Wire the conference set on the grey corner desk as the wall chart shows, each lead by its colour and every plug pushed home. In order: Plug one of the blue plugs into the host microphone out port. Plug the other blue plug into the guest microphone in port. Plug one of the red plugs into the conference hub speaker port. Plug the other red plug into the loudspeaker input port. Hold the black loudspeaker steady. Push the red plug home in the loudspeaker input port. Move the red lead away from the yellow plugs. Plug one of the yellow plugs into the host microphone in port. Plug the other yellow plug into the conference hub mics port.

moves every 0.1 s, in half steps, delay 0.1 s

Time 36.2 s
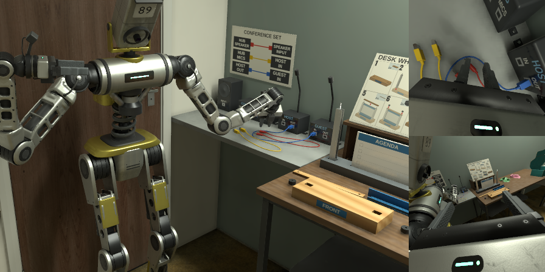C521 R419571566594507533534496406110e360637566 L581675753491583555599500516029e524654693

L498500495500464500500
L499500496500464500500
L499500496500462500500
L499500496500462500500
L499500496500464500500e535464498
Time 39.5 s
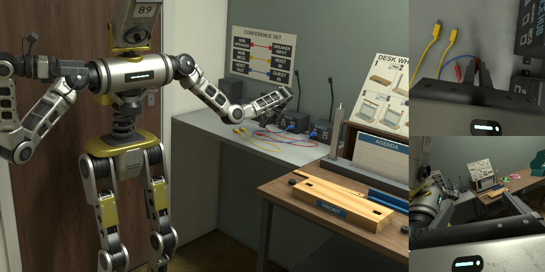C521 R419571566594507533534496406110e360637566 L578674754466583544579499561011e537644692

L471482547502536501500e474524495
L467492550502536501500
L467498552502536501500
L469498553504536501500
L467498552504538501500
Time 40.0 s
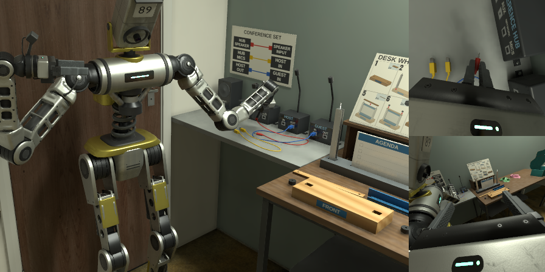C521 R419571566594507533534496406110e360637566 L570669766483583554595499532011e530650691

L467498552503538499500
L467500550503536499500
L467500550502536501500
L467500550502536501500
L467498550500536500500
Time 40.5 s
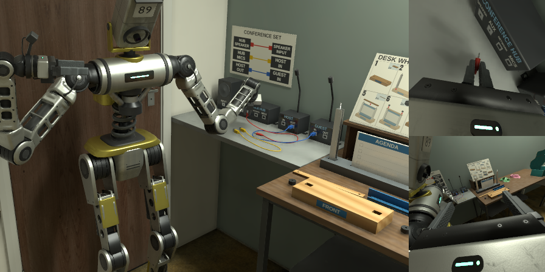C521 R419571566594507533534496406110e360637566 L561669779502581558600499498011e520656696

L468498548502536501500e455512543
L468498548502538501500e448512550
L466498547503538499500e452506546
L468498548501536498500
L471502545502536501500
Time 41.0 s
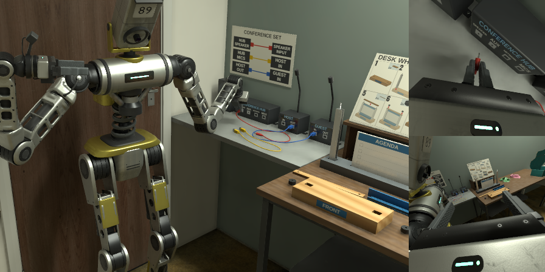C521 R419571566594507533534496406110e360637566 L552669792522581555593499464011e508659707

L478506543502536501500
L495516538502536501500
L509524533503536499500
L517524523501528498500
L516518514500520500500
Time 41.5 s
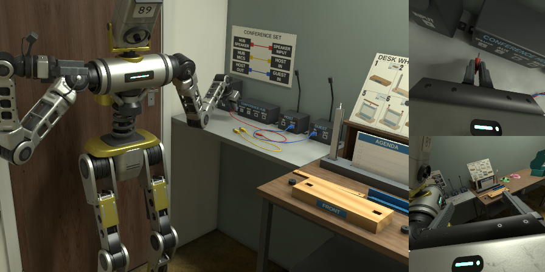C521 R419571566594507533534496406110e360637566 L549672803539580546576500435011e500657718

L508510507
hold
hold
hold
hold
L507502505500502500500
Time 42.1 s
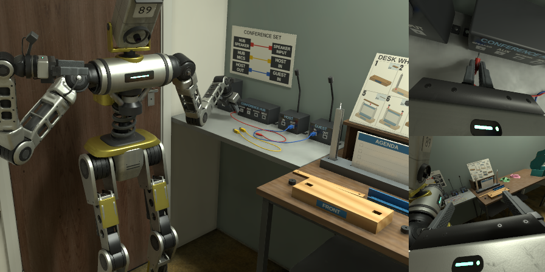C521 R419571566594507533534496406110e360637566 L551674805543580542570500429011e499656721

L512502508
L513500511500502500500
L511500510
L511498510
L513500511
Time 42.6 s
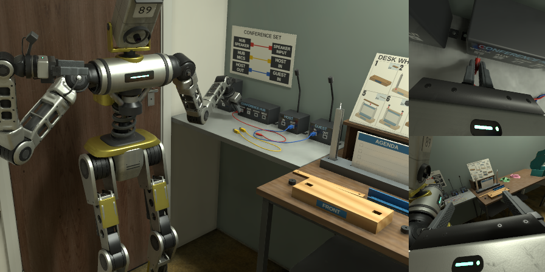C521 R419571566594507533534496406110e360637566 L554675808543580542569500428011e500654723

L515500512
L514500514
L513498511
hold
hold
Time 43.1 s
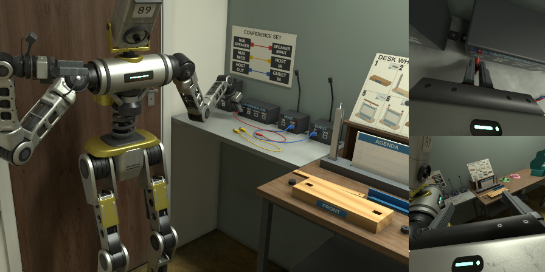C521 R418571566594507533534496406110e360637566 L555675809542581540569500428011e502652725

L519498517
L526498522
L524498521
hold
hold
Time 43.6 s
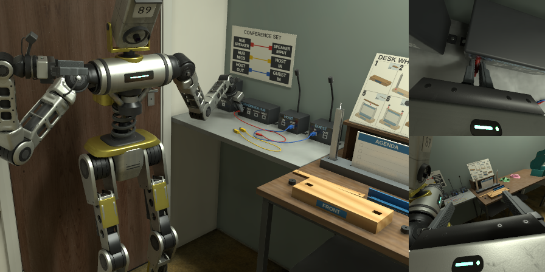C521 R418571566594507533534496406110e360637566 L557675810542582540569500428011e503650727

hold
L515498512
L516498514
hold
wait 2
L507498505
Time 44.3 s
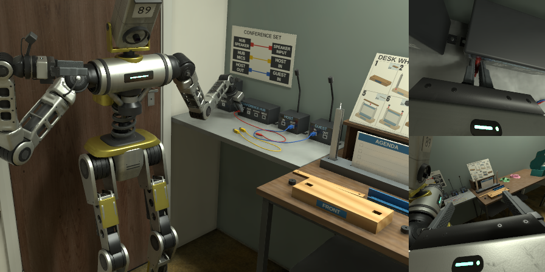C521 R418571566594507533534496406110e360637566 L557675811542582540569500428011e503650727

L501498498
L499498497503500497500
L499498497
hold
hold
L499498497500500500515
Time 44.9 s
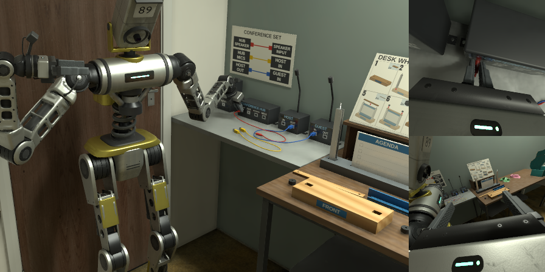C521 R419571567594507533534496406110e360637566 L557675811543580541569500428011e502651726

hold
hold
hold
L497496497
L490488492500498500500
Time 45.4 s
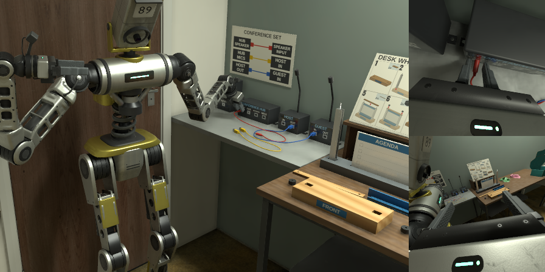C521 R419571566594507533534496406110e360637566 L557675810543580541569500428026e502651725

L484476479500492500500
L479464465500484500500
L488468451497476501500
L506482443497470501500
L520496439497464501500e535518444
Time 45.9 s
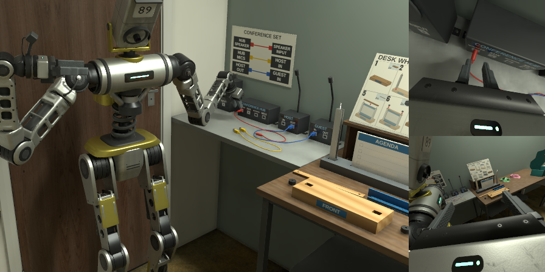C521 R419571566594507533533496406110e360637566 L553667802537580546578500438026e502655720

L524500438498462499500
L525500437498464499500
L525500437497464501500
L525500437497464501500
L525500437497464501500
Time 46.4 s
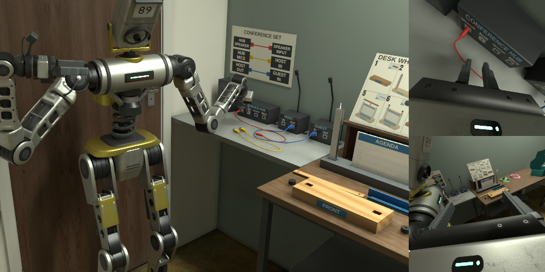C521 R419571566594507533533496406110e360637566 L560667783518581555596499471026e512659703

L523500436498462499503
L523500436500462500500
L523502436497464501500
L523502434497464501500
L523500434497464501500
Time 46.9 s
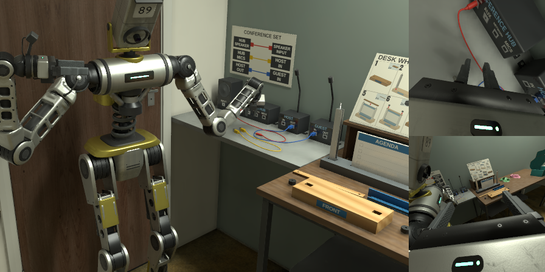C521 R419571566594507533533496406110e360637566 L566667768500582557600499502029e519657693

L523500434497464501500
L523502434498462499500
L523506434498462499500e540468446
L520516437498464499500e542462434
L519532441497466501500e532468446
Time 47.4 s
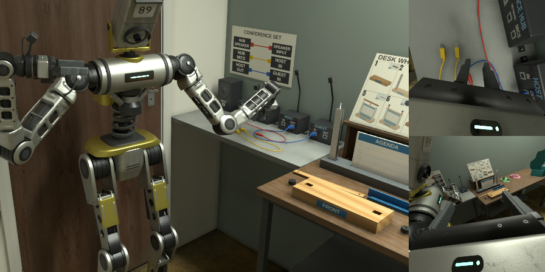C521 R419571566594507533534496406110e360637566 L572668750481583553593499536029e529651682

L513538452499472502500
L509530469500480500500
L504518482498490499500
L501508492498496499500
hold
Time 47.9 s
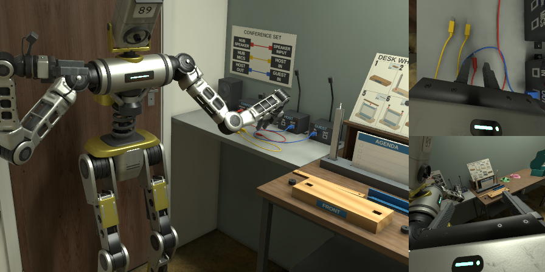C521 R419571566594507533534496406110e360637566 L575675741471583547585500553029e534647674

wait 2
L499510504
L497518508500502500500
L495524509
L495524507500502500500
L497522503
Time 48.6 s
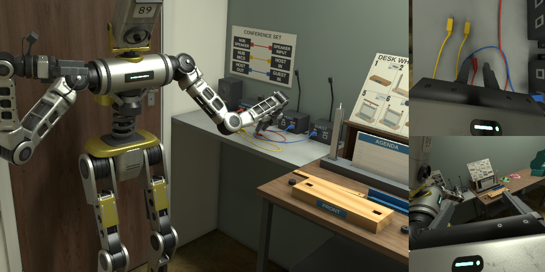C521 R419571566594507533534496406110e360637566 L574678742471583547585500552029e533648674

L499518502
L500512500
L500504500
hold
L500498500500500500471
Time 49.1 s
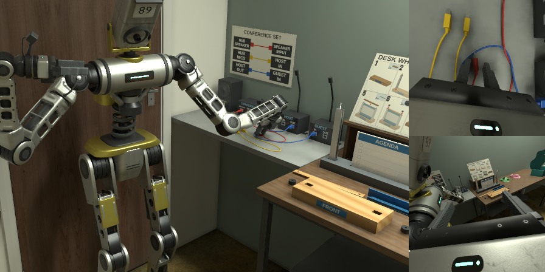C521 R419571566594507533534496406110e360637566 L574682742471583547586500552029e532649675

L500500500
hold
hold
hold
hold
L500486500500504500500
